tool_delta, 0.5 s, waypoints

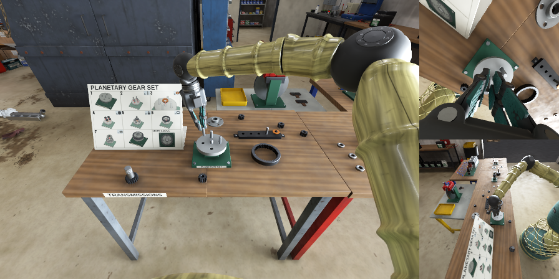R -38 434 624, 19 98 -7, 91 -15 39, 11. Base. Camera 1448, 0 64 77, 100 0 0

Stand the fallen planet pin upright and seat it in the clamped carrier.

R509494521514481485489 B500500500
